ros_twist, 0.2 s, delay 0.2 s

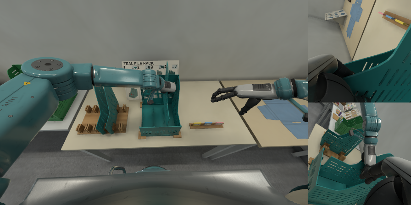R 347 -309 340, 10 15 -98, 48 86 18, 96, tips 15 -12 123, 21 106 124, 4 106 125. L 532 -88 233, 50 4 -86, -10 100 -1, 0, tips 15 -40 125, 22 -51 126, 4 -54 125. Base. Camera 118 -3 680, 60 -2 -80, -4 -100 0

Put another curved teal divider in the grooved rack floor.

right_twist: {linear: {x: 0.000, y: 0.000, z: 0.000}, angular: {x: 0.00, y: 0.00, z: 0.00}}
right_gripper: {position: 0.096}
right_thumb: {thumb_x: 0.000, thumb_y: 0.000, thumb_z: 0.000}
right_index: {index_x: 0.000, index_y: 0.000, index_z: 0.000}
right_middle: {middle_x: 0.000, middle_y: 0.000, middle_z: 0.000}
left_twist: {linear: {x: 0.003, y: -0.001, z: -0.162}, angular: {x: 0.00, y: 0.00, z: 0.00}}
left_gripper: {position: 0.000}
left_thumb: {thumb_x: 0.000, thumb_y: 0.000, thumb_z: 0.000}
left_index: {index_x: 0.000, index_y: 0.000, index_z: 0.000}
left_middle: {middle_x: 0.000, middle_y: 0.000, middle_z: 0.000}
cmd_vel: {linear: {x: 0.000, y: 0.000}, angular: {z: 0.00}}
